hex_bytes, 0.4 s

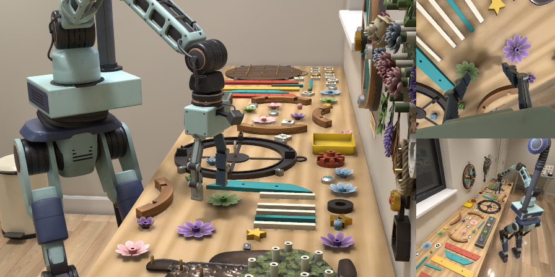R -10 504 1324, 0 100 0, -52 0 -85, 90. Base. Camera 1368, -1 29 96, 100 3 0

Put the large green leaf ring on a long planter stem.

81960B7F68018017DA596800800800
